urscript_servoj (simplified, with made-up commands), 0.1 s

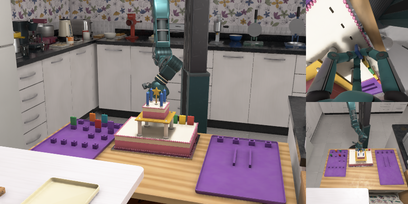R joints -92 13 87 -39 -96 -101, 130 377 104, -3 -3 -100, -99 -11 3, 5, tips 0 -8 148, 15 9 151, -6 3 148. Torso joints 834. Base. Camera 347 1959 653, -11 -95 -29, -99 12 1
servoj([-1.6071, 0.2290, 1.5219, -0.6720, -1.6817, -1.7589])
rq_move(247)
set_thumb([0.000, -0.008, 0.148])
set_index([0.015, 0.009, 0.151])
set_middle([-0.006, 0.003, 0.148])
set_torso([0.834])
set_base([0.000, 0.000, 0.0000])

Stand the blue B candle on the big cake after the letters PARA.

servoj([-1.6063, 0.2275, 1.5138, -0.6725, -1.6747, -1.7546])
rq_move(207)
set_thumb([0.000, -0.025, 0.153])
set_index([0.021, 0.012, 0.152])
set_middle([-0.021, 0.012, 0.153])
set_base([0.000, 0.000, 0.0001])
